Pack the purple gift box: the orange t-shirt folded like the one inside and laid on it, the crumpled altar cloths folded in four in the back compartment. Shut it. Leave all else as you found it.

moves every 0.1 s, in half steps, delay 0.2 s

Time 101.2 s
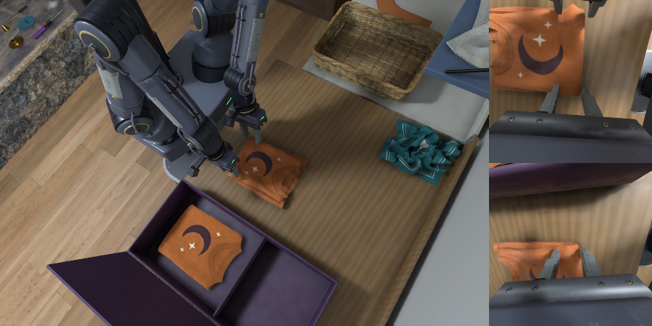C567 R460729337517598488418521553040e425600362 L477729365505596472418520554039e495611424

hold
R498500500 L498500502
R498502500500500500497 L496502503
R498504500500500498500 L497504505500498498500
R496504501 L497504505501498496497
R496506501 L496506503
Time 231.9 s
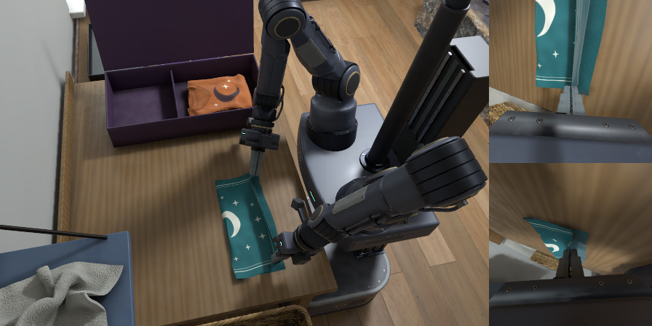C555 R516751412486564424588542520002e525637445 L530752346456590498588544520002e582627332

R503516503502500501500 L504516501498500509500e483528458
R503514503 L503516503499500507500e483528461
R503512503 L503512503499500507500e487524469
L502506501e490514484
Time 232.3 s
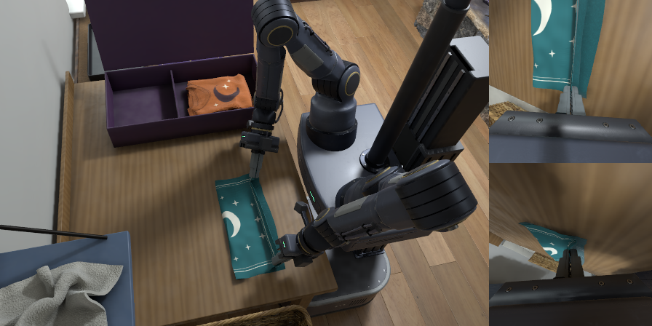C555 R516754412486564424588542520002e521640443 L531755347451587497585549519002e578633323

Le497504495
R503502503
hold
R502498501500500500500
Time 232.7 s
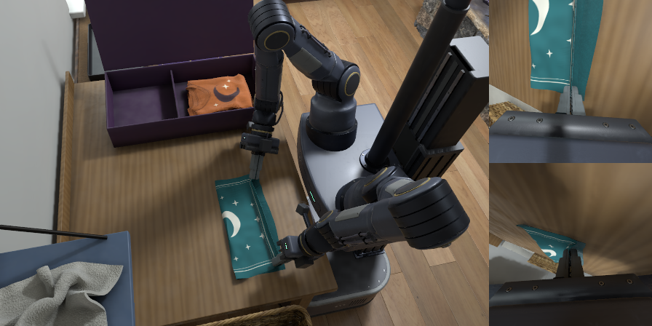C555 R516755412486564424588543520002e521641443 L531757347449586497584551519002e577635321

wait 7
R502500501500500500510 L502498501500500500510
R502500501500500500506 L502498501500500500506
R503502503500500500510 L503498500498500499510
hold
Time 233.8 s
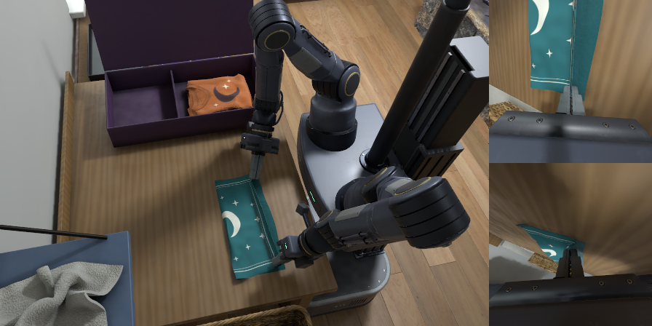C555 R516755412486564424588543520002e521641443 L531757347449586497584550520002e577635322

R503500503500500500512 L504498501500502500515
R505498504
R505498504500500500516 L506498502500500500506
R505496504 L506498502
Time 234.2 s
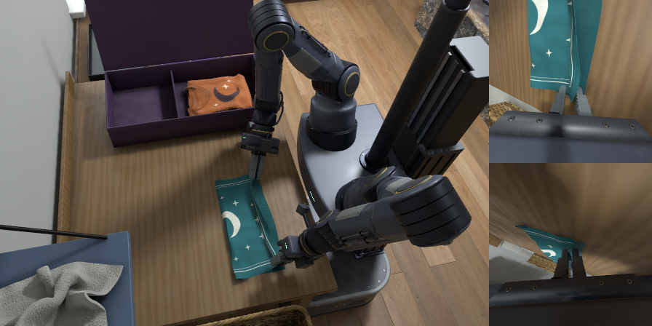C555 R517756412486564424588543520018e520641443 L531757346449586498584550519017e578634322

R505496504501500498500 L507496501
R507496503503500500500 L507496501500500497500
R509496505503502500505 L510496500501500496505
R511494509504502498500 L512494502
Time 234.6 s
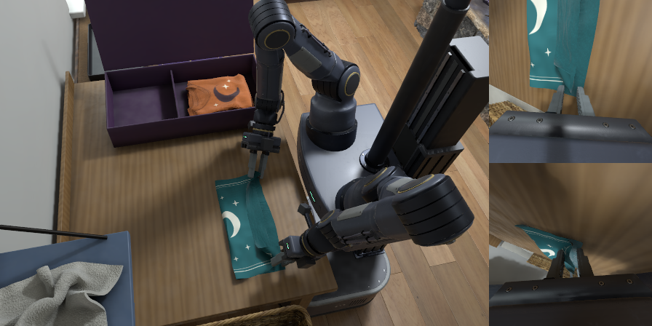C555 R518755413487565425588542520022e521640443 L532756346450587497585549519022e579633323

R512494510504502498500 L514494501
Le502488517
R503498503 Le489486527
Le482486529
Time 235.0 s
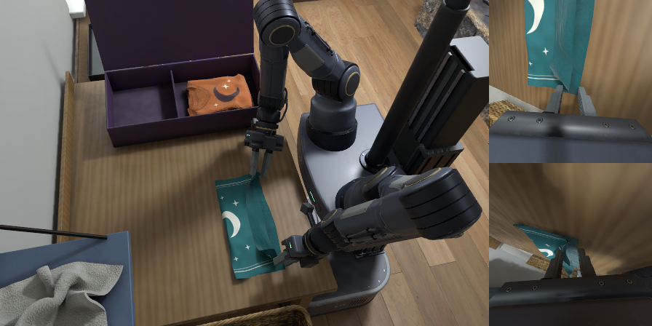C555 R519754414486567427589541520027e524638444 L534755346451587498585548519027e581631325

L502498501e482488526
Le482488526
Le479488529
R502500501 Le479490529
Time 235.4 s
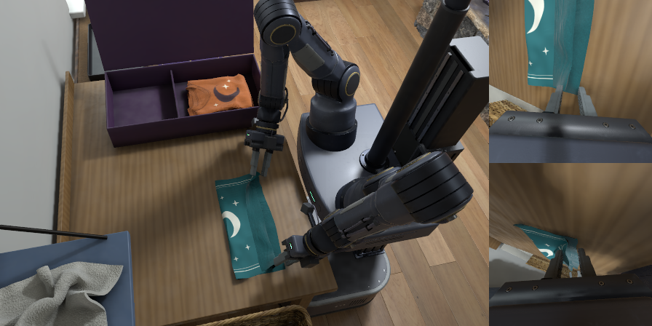C555 R519754414486567427589541520027e524638444 L534755346451587498585548519027e577629331

Le479492529
Le479492532
Le478492534
Le477492535
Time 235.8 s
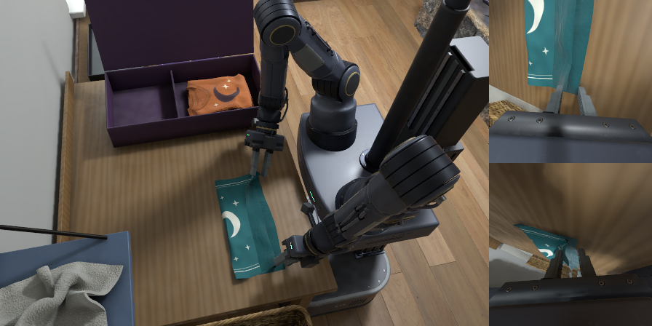C555 R519754414486567427589541520027e524638444 L534755346451587498585548519027e573627337

Le474494536
Le474496538
Le473496540
R502498501500500500503 L502500501498500499503e469498545
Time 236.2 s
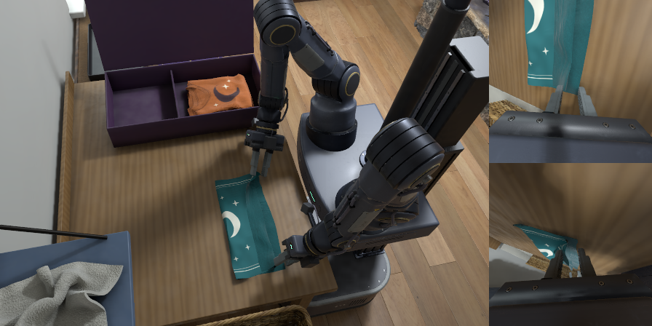C555 R519754414486567427589541520027e524638444 L534755346451587498585548519027e568626345

R503496503503500500500 L503496500500500497500e484496533
R508494506504500498500 L507494498e508492512
R508490509507502495500 L512490497501500496500e535488498
R505488509511504493500 L514488498500500490500e553484494
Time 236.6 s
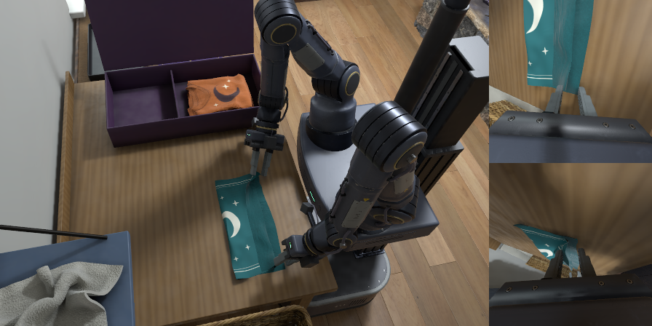C555 R520754414486568428589540521030e525637444 L535755346452588498586547519030e566625351

R502482510515504491500 L511482499501500486500e567482490
R501480511517504488500 L511478496503498484500e578484486
R500476513518504487500 L511472496503498484500e586488479
R499472514518504487500 L509466495501498483500e587494475
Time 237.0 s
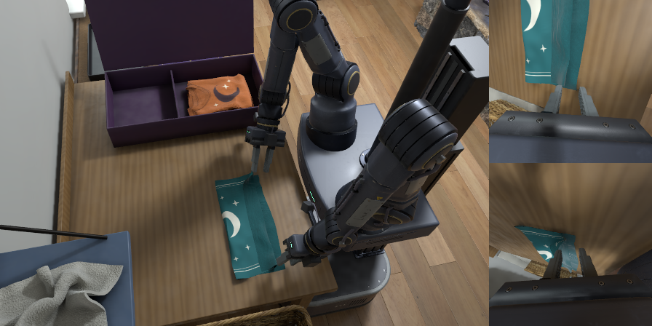C555 R520751416490575435592532522030e535629450 L537752345460592499590539520030e579622349

R497466516517504488500 L509464495500500484500
R496464517517504488500 L509462495501500483500
R496472515515504491500 L508470496502500488500
L504484498
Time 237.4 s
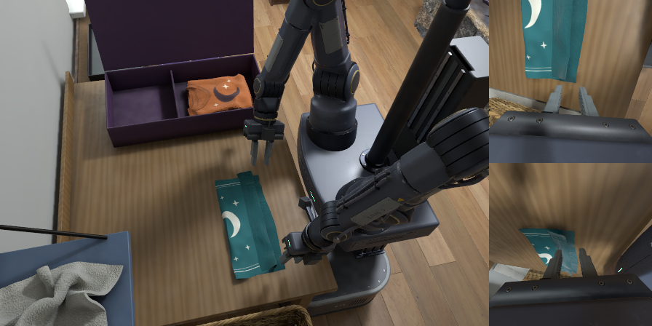C555 R520744419495583445595520522030e549622461 L539744344472596499594528521030e597622343

L503496500500500497500
R502500501
hold
R502498501500500500505 L502500501500500500504
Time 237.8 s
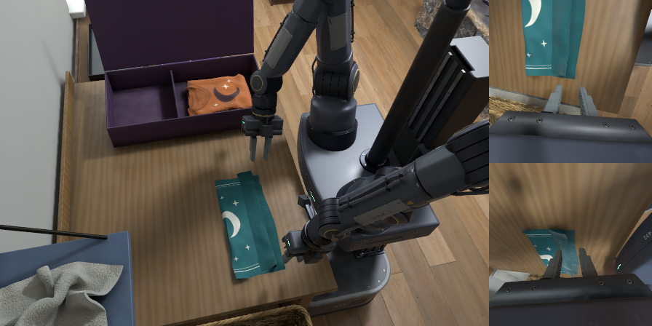C555 R519743420496585448596518522030e551621461 L539743344475597499595525521030e600622342

R501500496504500498500 L495500503
R496502486511502499511 L485500509501500496511
R492504478518502497500 L479502514500498490500
R488504473522502498508 L475506516500498487508
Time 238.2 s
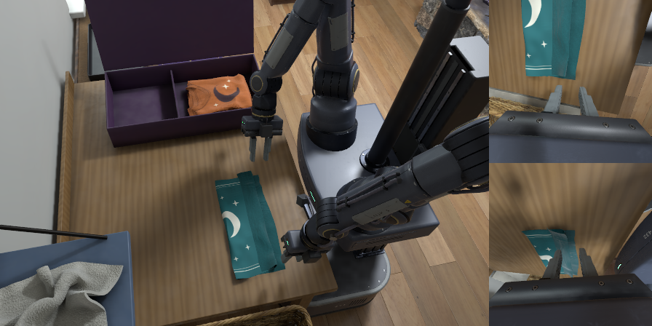C555 R519743419497587451596516522041e552621458 L538743344476597499595524521041e597622343

R488508473528502497500 L472508516501500486500
R488512473529502495509 L471512517501500486509
R487516472531502497500 L472514519501500483500
R487518474532504495506 L473518517501500483506
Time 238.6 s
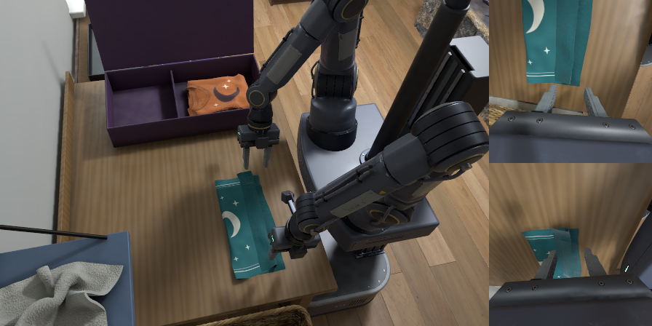C555 R516744413499595469597509523058e559623440 L532745348486599500597514522058e583621349

R490518477531504497500 L477520515501500483500
R492520481527502498500 L482522513500498487500
R493524487521502499500 L484522513501498493500
R492528488513502500500 L486526512
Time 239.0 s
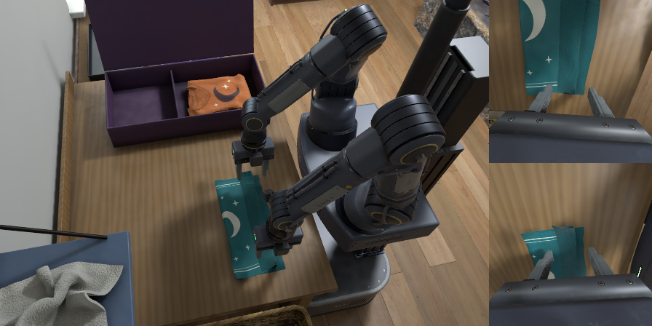C555 R514749408501600490597501523064e566632420 L527749351498600500597502522064e569623354

R493530489507500501500 L488528508
R493530492504500501500 L489530507
R497528495503500503500 L493528505
R498526496503500503500 L497526503
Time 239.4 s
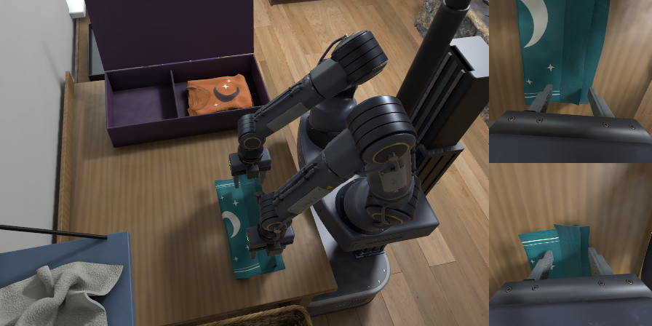C555 R512755406501600498598499522064e565639412 L524755352499600500597501523064e560627355

R501518498 L500518503
L500506503500500500500
R500500503500500500500
L502498501
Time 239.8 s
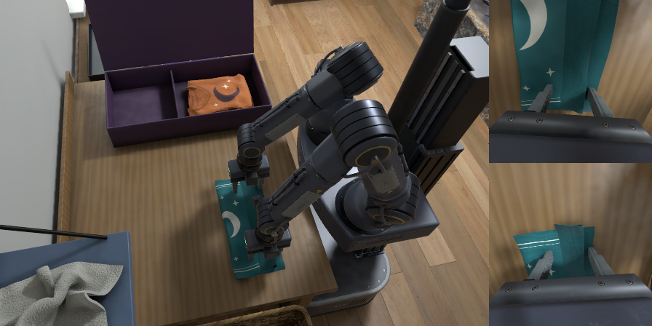C555 R511759405500600500598500522064e563642409 L523759353499600500597501523064e556629355

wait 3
R502500501
L502500501
R502502501
L502502501
hold
